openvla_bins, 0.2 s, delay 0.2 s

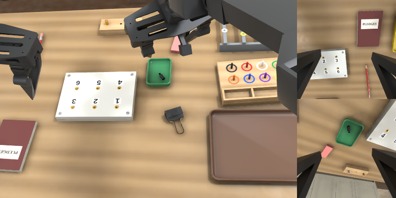R 33 -97 652, -7 28 96, -92 36 -17, 66. L -209 -16 559, 11 58 81, -97 -10 20, 66. Camera 592, -11 -57 -81

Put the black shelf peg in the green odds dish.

done
